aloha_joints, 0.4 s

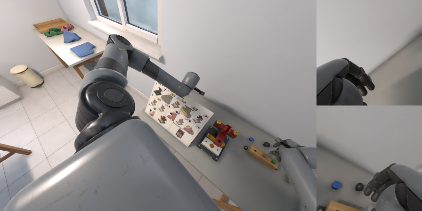R joints 33 43 -46 84 25 -56 54, 668 -250 928, -1 0 -100, 99 -12 -1, 34, tips 17 21 124, 26 72 124, 6 72 125, -13 40 67. L joints 58 75 -89 111 31 -64 91, 576 321 976, -7 18 -98, -94 -34 1, 35, tips 16 -21 124, 26 -72 125, 6 -73 125, -13 -40 67. Torso joints 790. Base. Head 50 55. Camera 97 55 1534, 37 44 -82, 77 -64 0
[1.014, 1.308, -1.555, 1.937, 0.549, -1.111, 1.584, 0.36, 0.016, -0.021, 0.124, 0.026, -0.072, 0.125, 0.006, -0.073, 0.125, -0.013, -0.040, 0.067, 0.567, 0.754, -0.803, 1.465, 0.433, -0.983, 0.938, 0.35, 0.017, 0.021, 0.124, 0.026, 0.072, 0.124, 0.006, 0.072, 0.125, -0.013, 0.040, 0.067, 0.790, 0.000, 0.000, 0.000, 0.877, 0.959]

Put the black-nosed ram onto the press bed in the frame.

[1.015, 1.308, -1.555, 1.937, 0.549, -1.112, 1.584, 0.36, 0.017, -0.022, 0.124, 0.026, -0.072, 0.125, 0.006, -0.073, 0.125, -0.013, -0.040, 0.067, 0.575, 0.766, -0.791, 1.408, 0.469, -0.935, 0.890, 0.35, 0.016, 0.021, 0.124, 0.026, 0.071, 0.125, 0.006, 0.072, 0.125, -0.014, 0.041, 0.066, 0.790, 0.000, 0.000, 0.000, 0.877, 0.959]
